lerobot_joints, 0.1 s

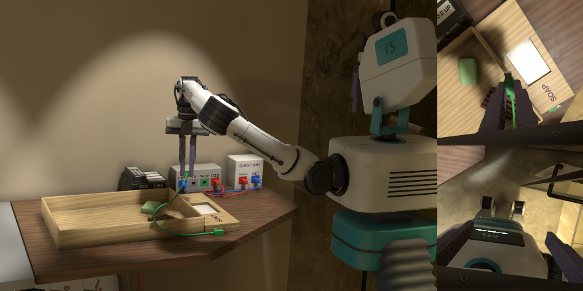R joints 154 18 -85 84 154 -114 84, 215 -50 359, 0 0 -100, 0 -100 0, 128. L joints -6 121 12 90 122 -95 -18, 380 485 144, -2 0 -100, -41 -91 1, 15. Torso joints 204. Base. Camera -1368 1054 642, 91 -35 -22, -35 -94 4
{"right_j1.pos": 154.5, "right_j2.pos": 17.5, "right_j3.pos": -85.0, "right_j4.pos": 83.8, "right_j5.pos": 153.6, "right_j6.pos": -113.6, "right_j7.pos": 84.1, "right_grip.pos": 100, "left_j1.pos": -6.2, "left_j2.pos": 121.4, "left_j3.pos": 12.3, "left_j4.pos": 90.4, "left_j5.pos": 121.6, "left_j6.pos": -95.3, "left_j7.pos": -17.5, "left_grip.pos": 11, "t1.pos": 203.9, "forward.pos": 0.0, "left.pos": 0.0, "turn_left.pos": 0.0}

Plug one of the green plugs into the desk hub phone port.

{"right_j1.pos": 154.5, "right_j2.pos": 17.5, "right_j3.pos": -85.0, "right_j4.pos": 83.7, "right_j5.pos": 153.7, "right_j6.pos": -113.6, "right_j7.pos": 84.1, "right_grip.pos": 100, "left_j1.pos": -16.3, "left_j2.pos": 128.9, "left_j3.pos": 18.7, "left_j4.pos": 86.9, "left_j5.pos": 127.1, "left_j6.pos": -90.5, "left_j7.pos": -9.4, "left_grip.pos": 0, "t1.pos": 203.8, "forward.pos": 0.1, "left.pos": 0.0, "turn_left.pos": 0.0}
